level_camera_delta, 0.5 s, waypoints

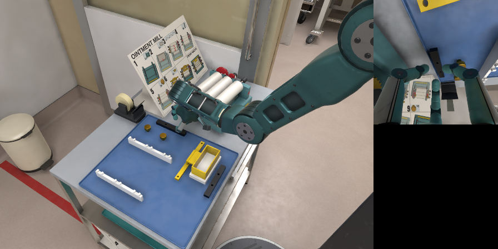R -24 757 749, -32 90 31, -93 -22 -31, 33, tips 0 -25 153, 21 12 153, -21 12 153. Base. Camera 825, 0 72 70, 100 0 0

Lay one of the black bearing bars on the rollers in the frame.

R500538500500500500501t500500500i500500500m500500500 B500500500
